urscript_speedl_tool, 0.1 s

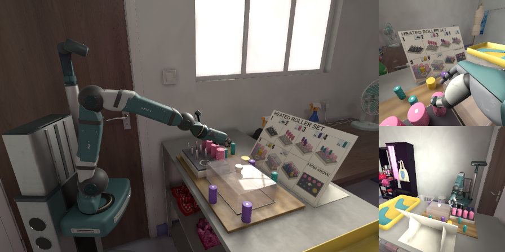R 147 401 903, 32 73 60, 88 1 -48, 26, tips 15 18 124, 15 75 126, 6 44 71. Base. Camera 550, -1 32 95, 100 2 0

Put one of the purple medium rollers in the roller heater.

speedl(in_tool([0.019, 0.179, 0.030, 0.07, -0.28, 0.23]), a=5)
rq_move(186)
set_thumb([0.000, 0.000, 0.000])
set_index([0.000, 0.000, 0.000])
set_middle([0.000, 0.000, 0.000])
set_base([0.000, 0.000, 0.00])
